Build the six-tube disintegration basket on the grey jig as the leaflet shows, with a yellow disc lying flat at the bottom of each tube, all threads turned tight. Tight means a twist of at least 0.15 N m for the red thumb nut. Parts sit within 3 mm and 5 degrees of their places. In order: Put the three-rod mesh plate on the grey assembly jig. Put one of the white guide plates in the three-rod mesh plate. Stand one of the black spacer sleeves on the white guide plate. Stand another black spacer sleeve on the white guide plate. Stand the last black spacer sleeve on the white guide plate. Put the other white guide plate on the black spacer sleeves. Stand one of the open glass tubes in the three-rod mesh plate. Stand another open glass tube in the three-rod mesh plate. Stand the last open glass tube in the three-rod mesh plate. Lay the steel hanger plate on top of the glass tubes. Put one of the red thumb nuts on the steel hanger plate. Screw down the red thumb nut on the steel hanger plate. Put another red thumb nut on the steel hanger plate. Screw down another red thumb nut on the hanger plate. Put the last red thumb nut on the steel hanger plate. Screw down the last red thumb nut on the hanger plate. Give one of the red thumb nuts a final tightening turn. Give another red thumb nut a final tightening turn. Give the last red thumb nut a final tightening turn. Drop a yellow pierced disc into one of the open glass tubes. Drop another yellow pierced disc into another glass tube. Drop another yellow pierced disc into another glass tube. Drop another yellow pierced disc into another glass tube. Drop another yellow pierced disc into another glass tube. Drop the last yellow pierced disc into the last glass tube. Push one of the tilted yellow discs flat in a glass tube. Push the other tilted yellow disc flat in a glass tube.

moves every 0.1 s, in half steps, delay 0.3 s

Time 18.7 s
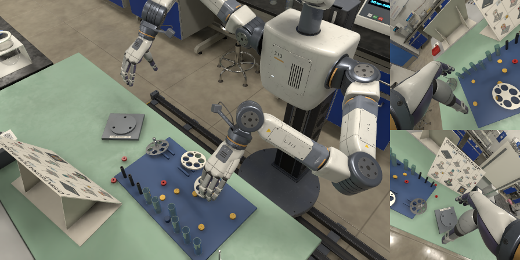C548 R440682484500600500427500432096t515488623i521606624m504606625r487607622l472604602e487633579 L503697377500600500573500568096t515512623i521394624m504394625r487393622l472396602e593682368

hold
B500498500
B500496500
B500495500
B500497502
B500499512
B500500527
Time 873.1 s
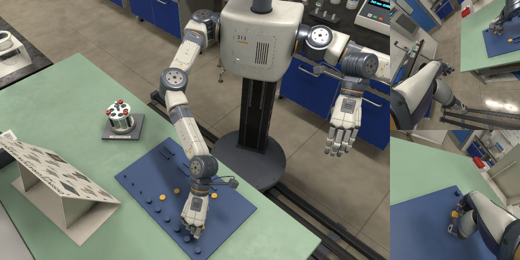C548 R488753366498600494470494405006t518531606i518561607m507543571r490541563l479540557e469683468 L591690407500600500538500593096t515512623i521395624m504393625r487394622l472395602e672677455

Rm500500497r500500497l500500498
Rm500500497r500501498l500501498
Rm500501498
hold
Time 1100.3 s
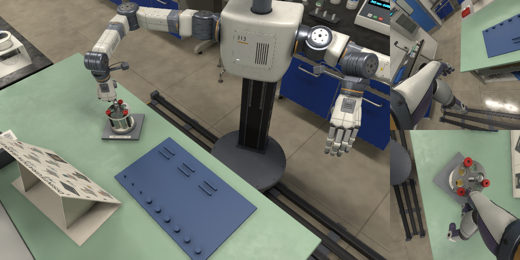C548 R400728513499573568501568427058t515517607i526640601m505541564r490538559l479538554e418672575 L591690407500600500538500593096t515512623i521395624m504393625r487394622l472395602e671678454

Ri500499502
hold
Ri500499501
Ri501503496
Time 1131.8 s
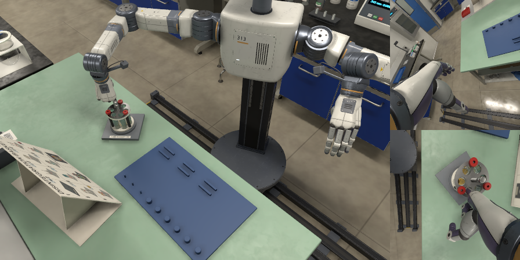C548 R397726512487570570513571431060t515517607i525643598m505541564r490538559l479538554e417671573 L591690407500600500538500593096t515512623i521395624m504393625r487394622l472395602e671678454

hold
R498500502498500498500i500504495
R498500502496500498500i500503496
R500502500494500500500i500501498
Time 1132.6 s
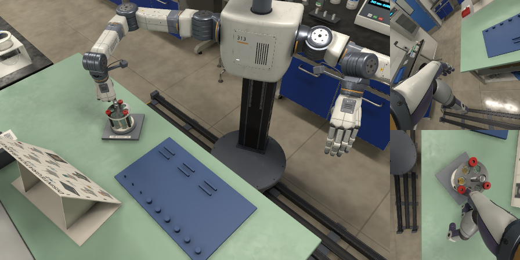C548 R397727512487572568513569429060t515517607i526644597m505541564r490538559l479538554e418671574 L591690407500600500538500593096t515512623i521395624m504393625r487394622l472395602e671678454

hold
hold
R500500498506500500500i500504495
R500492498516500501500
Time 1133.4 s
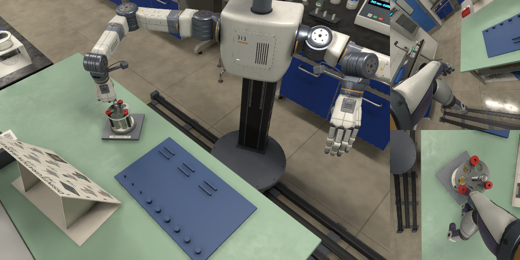C548 R397727513487569571513572432062t515517607i527647593m505541564r490538559l479538554e417671572 L591690407500600500538500593096t515512623i521395624m504393625r487394622l472395602e671678454

Ri499491511
Ri500494508
hold
Ri500495506
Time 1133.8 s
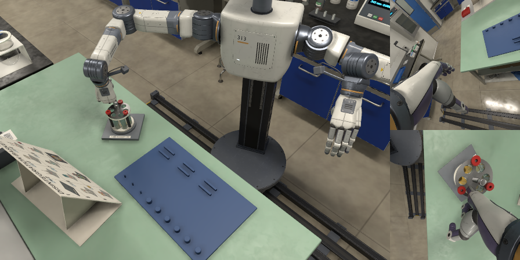C548 R397724512485557581511582444061t515517607i526646594m505541564r490538559l479538554e415670565 L591690407500600500538500593096t515512623i521395624m504393625r487394622l472395602e671678454

Ri500494506
Ri501495505
Ri501498502
Ri500497502
Ri500498502
Ri499498502
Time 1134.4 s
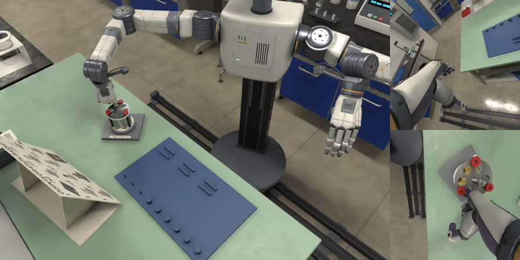C548 R397724512485557581510582444060t515517607i527643597m505541564r490538559l479538554e415670565 L591690407500600500538500593096t515512623i521395624m504393625r487394622l472395602e671678454

Ri499498503
Ri499497504
Ri499496505
R498502502500500500500i499495506
R498502502494500500500i499494506
R498502504490500498500i499494506
R498500506488500498500i500496504
R498500504488500498500i500497502
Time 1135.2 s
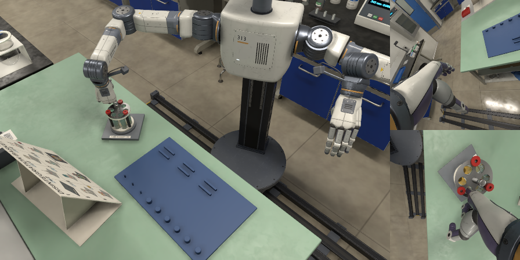C548 R397724512485557581511582444060t515517607i526643597m505541564r490538559l479538554e415670565 L591690407500600500538500593096t515512623i521395624m504393625r487394622l472395602e671678454

R500502502486500499500i500499501
R500506502486500497500i500501499
R500504502490500498500i500502498
Ri500502498
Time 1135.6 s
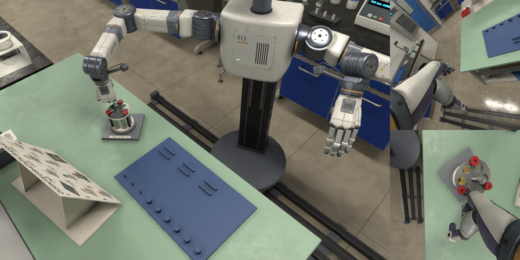C548 R397725512486564576512577437059t515517607i527641599m505541564r490538559l479538554e416670568 L591690407500600500538500593096t515512623i521395624m504393625r487394622l472395602e671678454

R500500498
hold
hold
hold
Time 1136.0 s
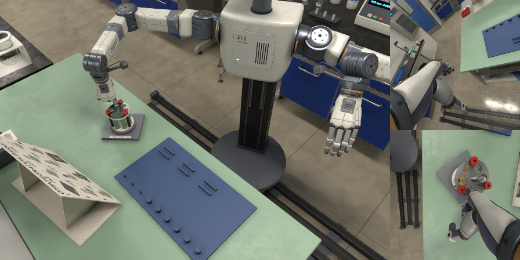C548 R397726513487568572512573433060t515517607i527643597m505541564r490538559l479538554e417671572 L591690407500600500538500593096t515512623i521395624m504393625r487394622l472395602e671678454

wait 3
R500502500
R500504500
R500504500
R500504500
R500506500
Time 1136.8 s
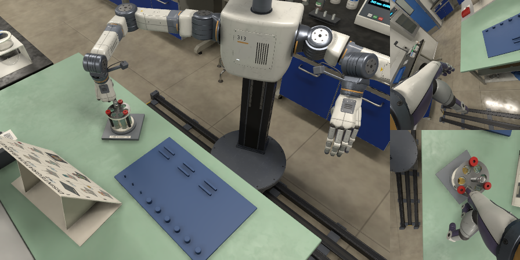C548 R397726512487568572512573433060t515517607i527643597m505541564r490538559l479538554e417671571 L591690407500600500538500593096t515512623i521395624m504393625r487394622l472395602e671678454

R500508500
R500508500502500500500
R500508500
hold
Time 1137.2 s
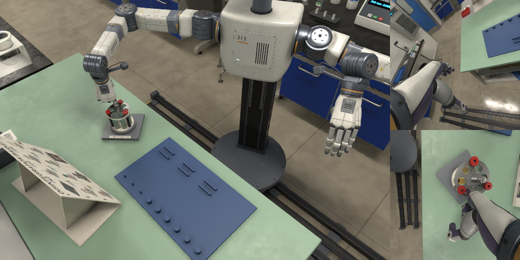C548 R397727512487568572512573433060t515517607i527643597m505541564r490538559l479538554e417671571 L591690407500600500538500593096t515512623i521395624m504393625r487394622l472395602e671678454

hold
hold
hold
hold
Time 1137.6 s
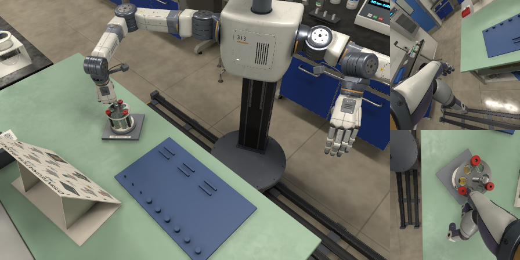C548 R397728512487567573512574434060t515517607i527643597m505541564r490538559l479538554e417671571 L591690407500600500538500593096t515512623i521395624m504393625r487394622l472395602e671678454

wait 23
R500496500
R500490500
R500482500
R500474500
R500466500
R500460500
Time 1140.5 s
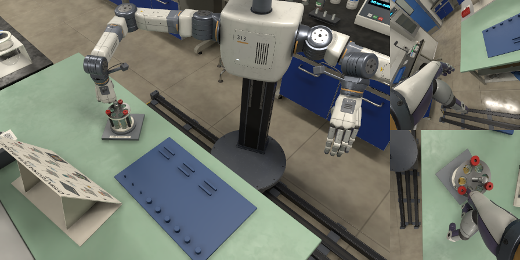C548 R397726512487567573512574434060t515517607i527643597m505541564r490538559l479538554e417671571 L591690407500600500538500593096t515512623i521395624m504393625r487394622l472395602e671678454

R500452500
R500448500502500500500
R500446500
R500448500
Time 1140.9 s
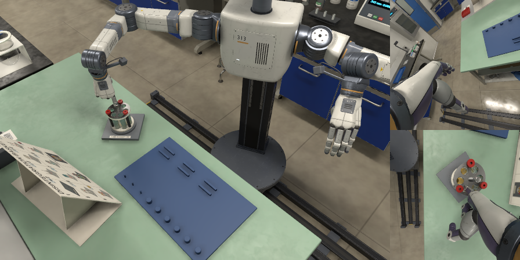C548 R397720512487568572512574434060t515517607i527643597m505541564r490538559l479538554e417671571 L591690407500600500538500593096t515512623i521395624m504393625r487394622l472395602e671678454

R500448500
R500450500
R500442500
R500438496498500500500
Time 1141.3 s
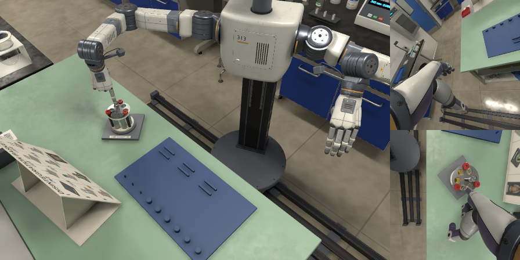C548 R397709512486567573512574434060t515517607i527643597m505541564r490538559l479538554e417669570 L591690407500600500538500593096t515512623i521395624m504393625r487394622l472395602e671678454

R499440476486498497500e497482484 Le500500498
R496450450474498495500e497478480
R491466412458498492500
R486482384446498490500
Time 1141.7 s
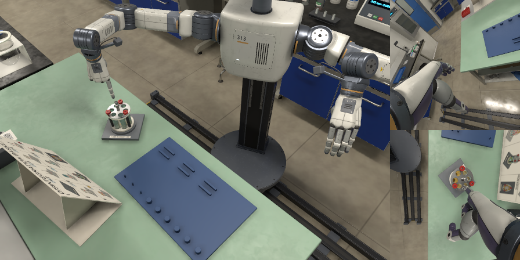C548 R397699512486568572512573433060t515517607i527643597m505541564r490538559l479538554e416668569 L591690407500600500538500593096t515512623i521395624m504393625r487394622l472395602e671678454

R485498368440498488500
R485510366438496488500
R485522370438496488500
R486532384442498488500
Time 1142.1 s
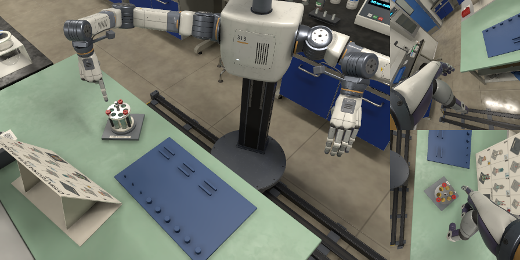C548 R395693493490587549517550415060t515517607i527643597m505541564r490538559l479538554e415665564 L591690407500600500538500593096t515512623i521395624m504393625r487394622l472395602e671678454

R489540416454500490500
R492540448466500493500
R495528478480500497500
R500512494
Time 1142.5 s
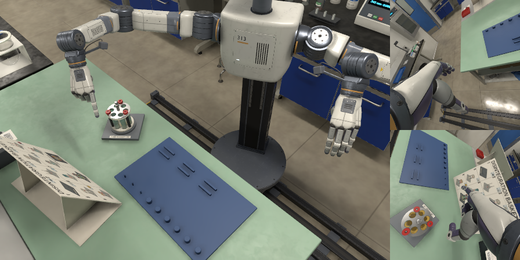C548 R393698468498599512522512403060t515517607i527643597m505541564r490538559l479538554e414665559 L591690407500600500538500593096t515512623i521395624m504393625r487394622l472395602e671678454

hold
hold
hold
hold
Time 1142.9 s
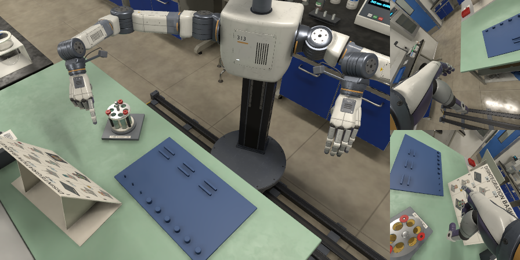C548 R392702463500600500522500402060t515517607i527643597m505541564r490538559l479538554e415667560 L591690407500600500538500593096t515512623i521395624m504393625r487394622l472395602e671678454

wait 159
Rt501500501i500499501
Rt502496507i499492509m500498510r500499503
Rt503487514i497483516m500507537r500498525l502496512
Rt502477515i495469523m499536555r498521554l500504538
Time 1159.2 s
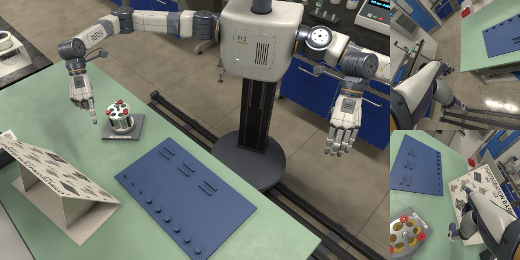C548 R392702463500600500522500402060t515516607i527643597m505541564r490538559l479538554e415667560 L591690407500600500538500593096t515512623i521395624m504393625r487394622l472395602e671678454

Rt499477509i496476516m498558547r495558557l495536552
Rt497486501i498483509m498551522r498569533l489566534
Rt497494499i499491504m501528504l493555511
Rm500516499r501520498l497533493
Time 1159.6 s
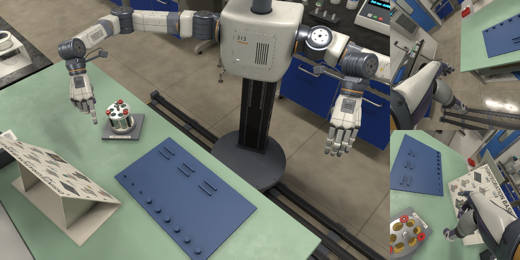C548 R392702463500600500522500402076t518498624i523619618m503559614r489544603l482536583e415667560 L591690407500600500538500593096t515512623i521395624m504393625r487394622l472395602e671678454

Rr500506499l501512494
Rm500506500
Ri500499500
hold
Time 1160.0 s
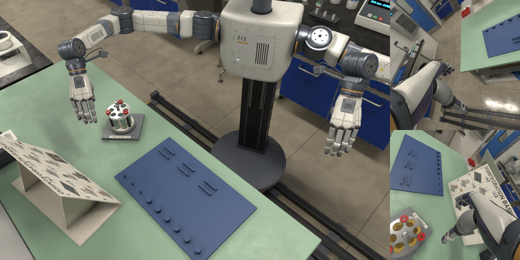C548 R392702463500600500522500402096t515488623i521607624m504603625r488605622l470601605e415667560 L591690407500600500538500593096t515512623i521395624m504393625r487394622l472395602e671678454

hold
hold
hold
hold
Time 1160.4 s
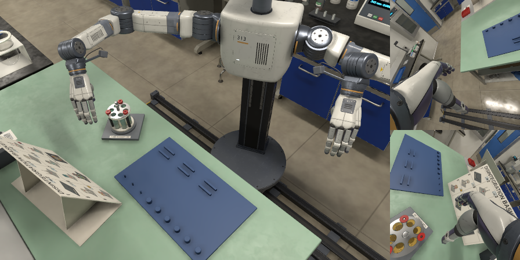C548 R392702463500600500522500402096t515488623i521605624m504607625r488606622l473602603e415667560 L591690407500600500538500593096t515512623i521395624m504393625r487394622l472395602e671678454

hold
hold
hold
hold
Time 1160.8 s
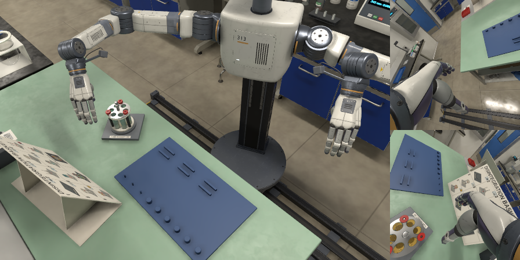C548 R392702463500600500522500402096t515488623i521606624m504607625r488606622l473602603e415667560 L591690407500600500538500593096t515512623i521395624m504393625r487394622l472395602e671678454

hold
hold
hold
hold
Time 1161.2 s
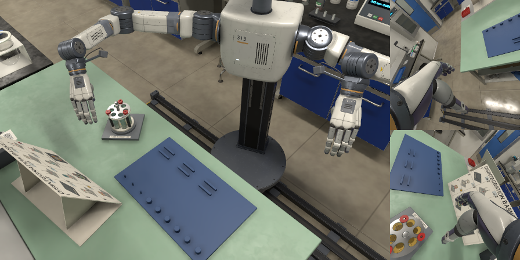C548 R392702463500600500522500402096t515488623i521606624m504607625r488606622l473602603e415667560 L591690407500600500538500593096t515512623i521395624m504393625r487394622l472395602e671678454

done
